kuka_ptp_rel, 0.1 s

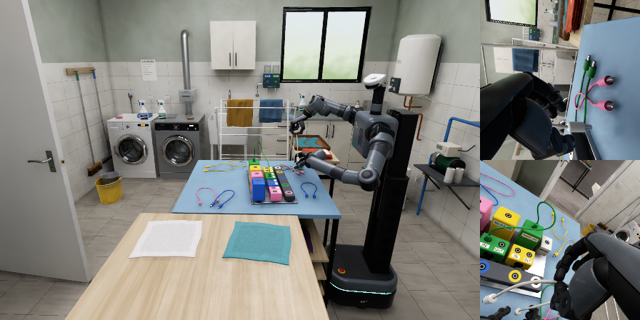R joints 96 52 -71 124 70 -96 101, 512 6 286, 1 1 -100, 99 -17 1, 0, tips 18 36 108, 24 51 110, 6 45 63, -14 43 56. L joints 21 53 -39 115 -105 26 107, 493 0 83, 69 -28 -67, 14 96 -25, 36, tips 17 -21 123, 26 -74 124, 6 -75 124, -15 -74 121. Torso joints 703. Base. Camera 680 1746 736, 10 -94 -34, -99 -11 0

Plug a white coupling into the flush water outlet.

R: PTP_REL {A1 -0.02, A2 0.06, A3 0.02, A4 0.05, A5 0.01, A6 0.01, A7 -0.01}
L: PTP_REL {A1 0.44, A2 -0.38, A3 -0.08, A4 -0.82, A5 0.67, A6 0.12, A7 -0.75}
L: GRIP(29.5)
L: SET_thumb({thumb_x 0.0, thumb_y -2.2, thumb_z 0.4})
L: SET_index({index_x -0.1, index_y 2.4, index_z -0.1})
L: SET_middle({middle_x 0.0, middle_y 2.3, middle_z -0.1})
L: SET_ring({ring_x 0.1, ring_y 2.4, ring_z 0.0})
